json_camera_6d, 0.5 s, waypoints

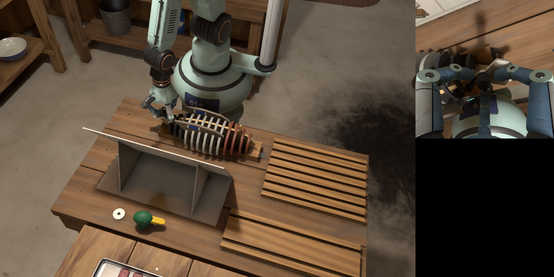R -153 -87 1269, -1 65 76, -41 -70 58, 37, tips 0 -27 132, 23 13 132, -23 13 132. Base. Camera 1882, 2 -63 -77
{"arm": {"position": [-0.153, -0.087, 1.269], "rotation": [-0.912, 0.305, -0.275, -0.411, -0.700, 0.585], "gripper": 0.037, "thumb": [0.000, -0.027, 0.132], "index": [0.023, 0.013, 0.132], "middle": [-0.023, 0.013, 0.132]}, "base": [0.000, 0.000, 0.000]}

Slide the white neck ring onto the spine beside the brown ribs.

{"arm": {"position": [-0.153, -0.106, 1.243], "rotation": [-0.912, 0.305, -0.275, -0.411, -0.700, 0.585], "gripper": 0.037, "thumb": [0.000, -0.027, 0.132], "index": [0.023, 0.013, 0.133], "middle": [-0.023, 0.013, 0.132]}, "base": [0.000, 0.000, 0.000]}
